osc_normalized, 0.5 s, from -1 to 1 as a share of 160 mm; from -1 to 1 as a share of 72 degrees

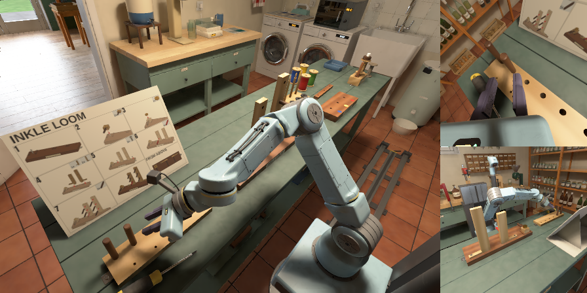R 454 464 110, 52 66 -54, 77 -64 -4, 29. Camera 140 576 601, 51 -57 -65, -72 -70 5

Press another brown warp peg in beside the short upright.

[0.065, 0.112, -0.069, -0.012, -0.025, 0.021, 0.21]
